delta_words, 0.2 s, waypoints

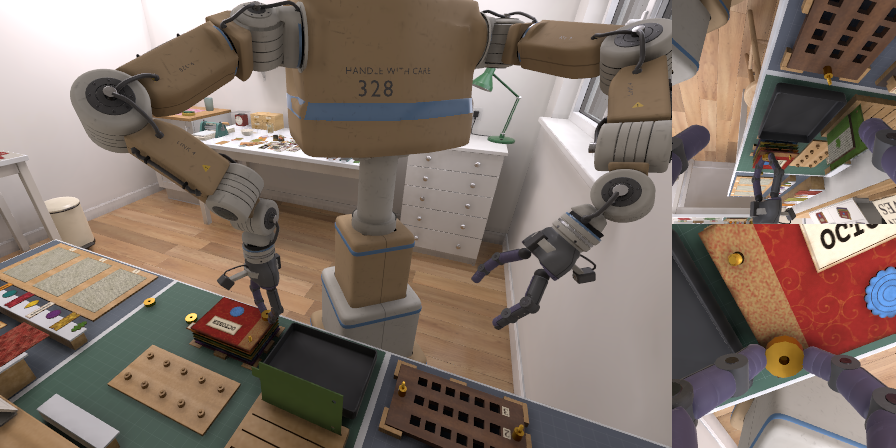R -142 495 509, 1 100 0, -65 0 76, 19, tips 0 -18 146, 0 18 146. L 268 365 418, -57 82 5, -9 0 -100, 95, tips 0 56 146, 0 -55 147. Base. Camera 560, 1 48 88, 100 -1 0

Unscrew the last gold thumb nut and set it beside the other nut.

R down 1 near 1 ccw 27 close 15t500511496i500484494 L right 0 open 1t500500500i500500500 B500500500
